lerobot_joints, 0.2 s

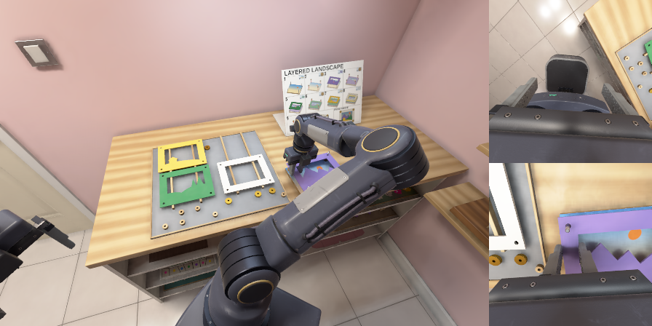R joints -39 -42 -101 94 -55 64 -6, 55 -645 54, 0 0 -100, -72 -70 0, 27. L joints -47 25 -5 86 -13 83 45, 377 -12 292, 0 0 -100, 0 -100 0, 110. Torso joints 479. Base. Head -64 48. Camera 5 -74 692, 29 -61 -74, -90 -43 0
{"right_j1.pos": -39.2, "right_j2.pos": -42.4, "right_j3.pos": -100.5, "right_j4.pos": 93.9, "right_j5.pos": -54.7, "right_j6.pos": 63.8, "right_j7.pos": -6.3, "right_grip.pos": 24, "left_j1.pos": -46.8, "left_j2.pos": 25.0, "left_j3.pos": -5.0, "left_j4.pos": 86.1, "left_j5.pos": -12.7, "left_j6.pos": 82.9, "left_j7.pos": 45.1, "left_grip.pos": 100, "t1.pos": 479.4, "forward.pos": 0.0, "left.pos": 0.0, "turn_left.pos": 0.0, "pan.pos": -64.5, "tilt.pos": 47.7}

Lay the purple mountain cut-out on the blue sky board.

{"right_j1.pos": -40.2, "right_j2.pos": -43.3, "right_j3.pos": -102.1, "right_j4.pos": 94.4, "right_j5.pos": -56.3, "right_j6.pos": 62.1, "right_j7.pos": -5.4, "right_grip.pos": 0, "left_j1.pos": -46.8, "left_j2.pos": 25.0, "left_j3.pos": -5.0, "left_j4.pos": 86.1, "left_j5.pos": -12.7, "left_j6.pos": 82.9, "left_j7.pos": 45.1, "left_grip.pos": 100, "t1.pos": 479.5, "forward.pos": 0.0, "left.pos": 0.0, "turn_left.pos": 0.0, "pan.pos": -64.3, "tilt.pos": 47.8}
